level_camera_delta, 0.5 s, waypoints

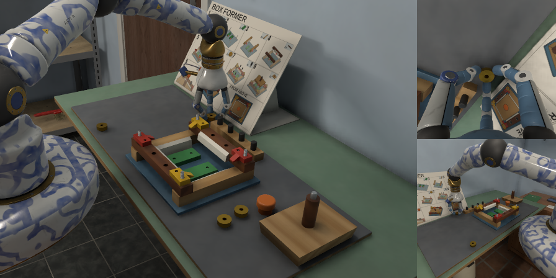R 26 582 1119, 1 100 0, 83 0 56, 27, tips 0 -20 147, 19 11 147, -19 12 147. Base. Camera 609, 2 51 86, 100 -3 0

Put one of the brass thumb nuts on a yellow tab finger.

R500494499500499500481t500512495i485492493m514491493
